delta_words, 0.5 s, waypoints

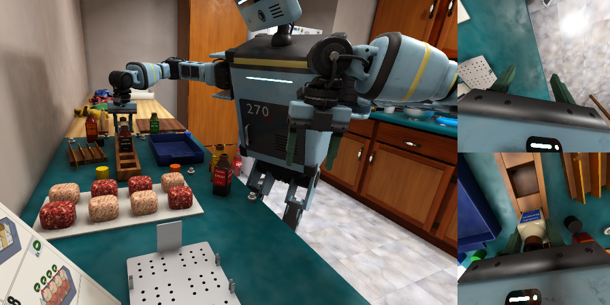R -436 295 1074, -1 100 0, -92 -1 -40, 44. L 184 181 505, 0 100 1, 100 0 -10, 72. Base. Camera 378, 2 32 95, 100 -7 0

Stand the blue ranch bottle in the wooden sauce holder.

R right 1 away 1 tipaway 0 open 15 L left 1 B500500500
